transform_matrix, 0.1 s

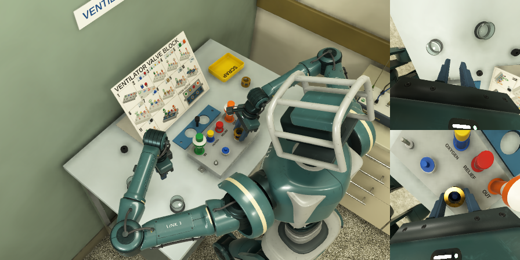R 372 -74 68, 7 24 -97, 97 -26 1, 42. L 365 300 153, 0 0 -100, 100 -4 0, 24. Base. Camera -213 564 1299, 47 -33 -82, -59 -81 -1
right matrix: 0.251 0.965 0.072 0.372 0.935 -0.261 0.240 -0.074 0.251 0.007 -0.968 0.068; gripper: 0.042
left matrix: 0.045 0.999 -0.004 0.365 0.999 -0.045 0.000 0.300 0.000 -0.004 -1.000 0.153; gripper: 0.024
base: 0.000 0.000 0.000

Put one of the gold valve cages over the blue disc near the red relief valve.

right matrix: 0.251 0.965 0.072 0.371 0.935 -0.261 0.241 -0.073 0.251 0.007 -0.968 0.067; gripper: 0.037
